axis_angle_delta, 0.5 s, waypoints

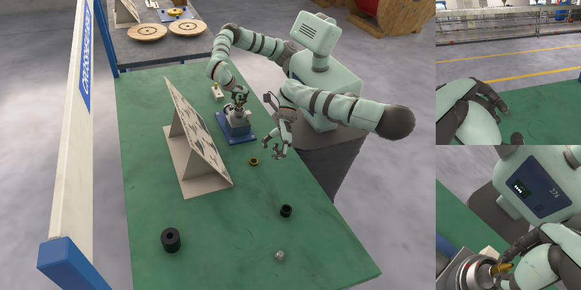R 425 -16 156, 0 -1 -100, -99 10 0, 3, tips 11 28 104, 16 49 106, 6 38 53. L 474 343 239, 66 9 -74, 13 -99 0, 20, tips 14 -17 90, 14 -62 91, 5 -37 62. Base. Camera 799 833 849, -22 -67 -71, -95 30 1

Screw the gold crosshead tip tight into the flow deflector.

right position: 0.0 0.0 -0.1; rotation: 0.00 0.00 -1.00 67.7; gripper: 0.0; thumb: 0.8 1.7 -0.7; index: 0.0 -1.9 -0.8; middle: 0.0 -0.1 0.1
left position: 0.0 0.0 0.0; rotation: 0.84 -0.05 0.55 0.1; gripper: 2.0; thumb: 0.0 0.0 0.0; middle: 0.0 0.0 0.0
base: 0.0 0.0 0.0
